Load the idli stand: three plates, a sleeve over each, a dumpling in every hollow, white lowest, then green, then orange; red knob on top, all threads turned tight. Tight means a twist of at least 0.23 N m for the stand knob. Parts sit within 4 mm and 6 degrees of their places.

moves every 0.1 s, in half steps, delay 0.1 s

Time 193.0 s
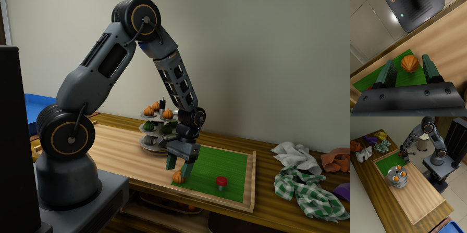C518 R509608423483597481426500567057e478492405

R502518501
R500506500
hold
R500500500
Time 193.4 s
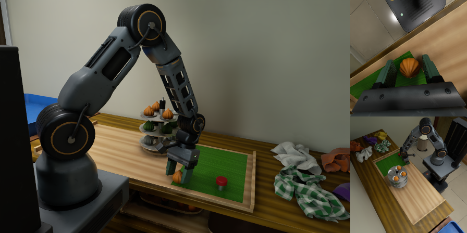C518 R509611423483597481426500567057e479493406

hold
R500500500500500500479
hold
hold
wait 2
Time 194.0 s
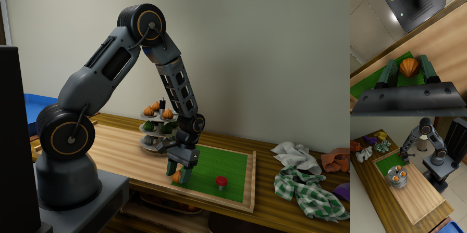C518 R509611423483597481426500567046e479493406

hold
hold
hold
R499490502
R500478503
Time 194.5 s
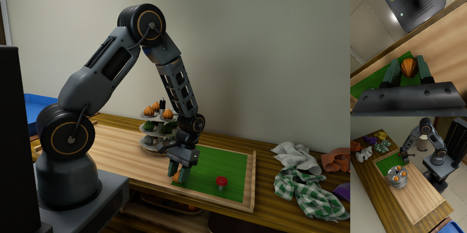C518 R509611423483597481426500567037e479493406

R502458511
R502440524
R502428544
R504424562
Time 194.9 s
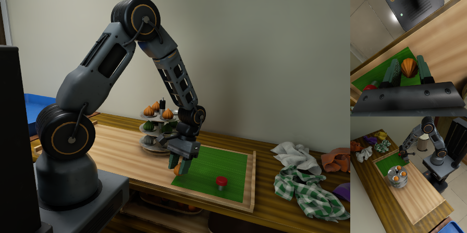C518 R509603425483597481426500567037e474490404

R506426574
R505426581500502500500
R505428581
R505428581
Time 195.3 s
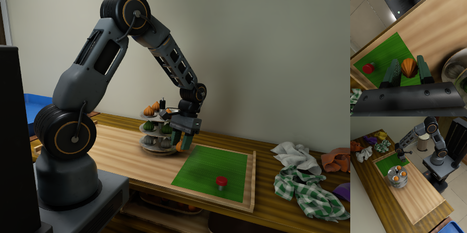C518 R510587440483597481426500568037e469488405

R505430581
R504432582500502500500
R503436584
R499444589
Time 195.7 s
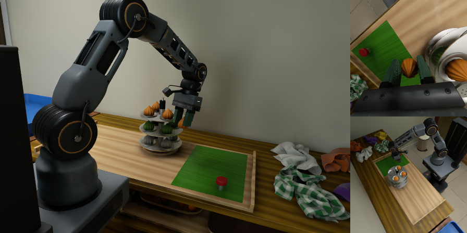C518 R511572457483597481427500568037e468489410

R493464597
R489484603502502501500
R478498601
R468502591500502500500
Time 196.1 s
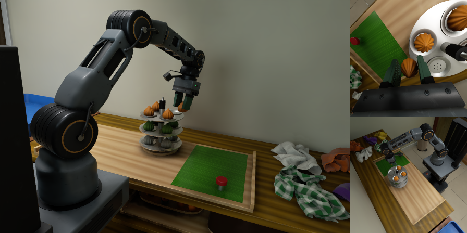C518 R510563478482597481427500569037e470497421

R465514568
R471526546501502498500
R483528523
R491522508
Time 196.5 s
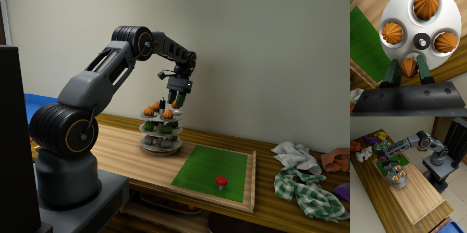C518 R504566493482597481428501569037e470505431

R497514500
hold
hold
hold
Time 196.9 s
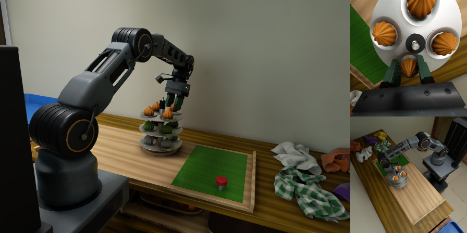C518 R502569494483597481428500570037e469506431

hold
R500506500
R500510500
R500514500
R500512500
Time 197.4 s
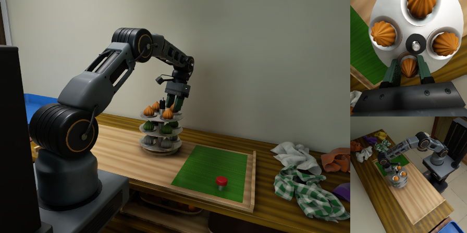C518 R502570494482597482428500570037e470506432

hold
hold
hold
R500500500500500500520
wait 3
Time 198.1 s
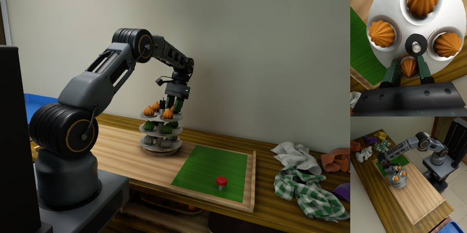C518 R502571494482597482428500570037e470506432

hold
hold
hold
hold
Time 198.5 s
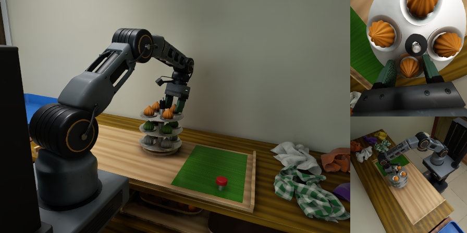C518 R502571494482597482428500570057e470506432

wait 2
R504492498500498500495
R511480495500496500500
R522462491503492500500
R531450481504486498500
R540450460505480496500
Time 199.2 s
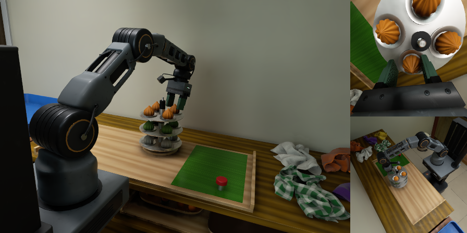C518 R505567493483597482426500567052e470505431

R543462438505474496500
R545492422505470496500
R547520413505466496500
R544542413505466496500
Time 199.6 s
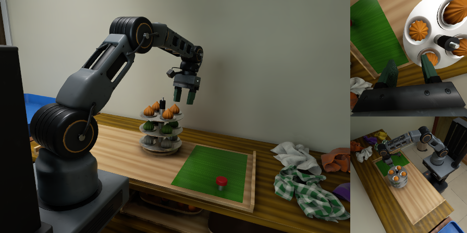C518 R514560481489598483415499553052e470498422

R542550416507466498500
R543552418507466498500
R543550418507466498500
R542550416507466498500
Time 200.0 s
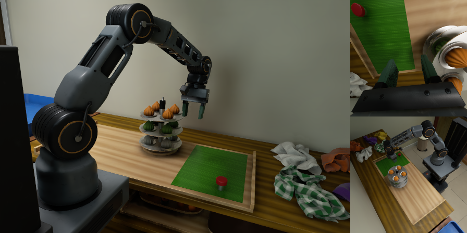C518 R523570463495599486405499530052e471492412

R542550416507466498500
R543550418507466498500
R543552418507466500500
R540552418507466500500
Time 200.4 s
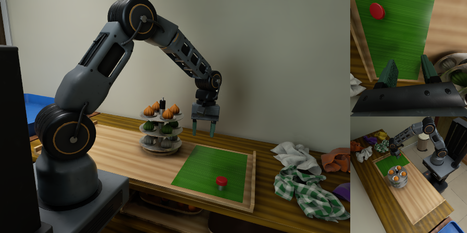C518 R532581445499600491400500506052e474490405

R540552418507466500500
R539552420507466500500
R538550424506470502500
R531548438504474501500
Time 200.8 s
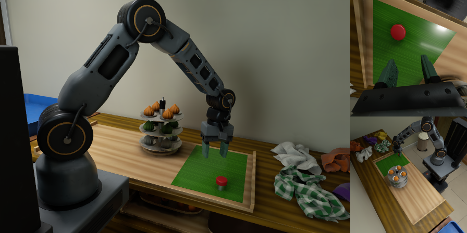C518 R542594426500600498402500478052e483493398

R523546455504480501500
R512536474
R505524489500496500500
R501512498
